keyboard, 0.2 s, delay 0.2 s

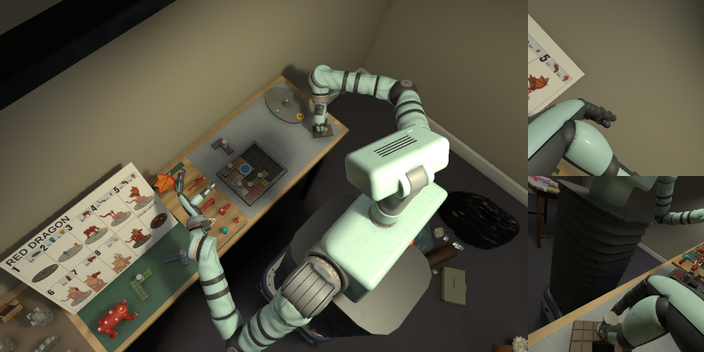R 307 1214 738, 35 93 -14, -36 0 -93, 3, tips 12 28 105, 13 50 106, 6 37 57. L -131 998 430, 37 -12 92, 92 -2 -38, 81, tips 13 10 103, 18 -89 104, 3 -89 105. Base. Camera 1265, 6 91 40, 100 -6 0

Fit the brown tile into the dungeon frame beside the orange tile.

R> a26 r5 s8 e13 x3 index 0 1 0 middle 0 0 -1
